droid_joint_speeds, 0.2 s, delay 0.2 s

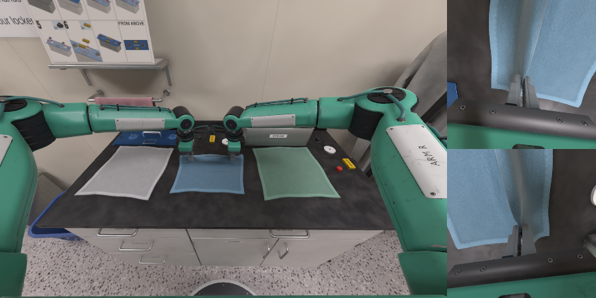R joints 102 19 -111 89 99 -71 -23, 628 -43 56, 6 0 -100, 100 -1 6, 4. L joints 102 32 -112 95 96 -72 -29, 628 148 56, 6 1 -100, -100 0 -6, 5. Torso joints 589. Base. Head 0 41. Camera 141 0 538, 75 0 -66, 0 -100 0

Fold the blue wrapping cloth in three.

[0.14, 0.07, -0.02, 0.37, -0.22, 0.06, 0.34, 0.99, 0.13, 0.12, -0.02, 0.38, -0.24, 0.06, 0.31, 0.94, 0.000, 0.000, 0.000, 0.00, 0.00, 0.00]
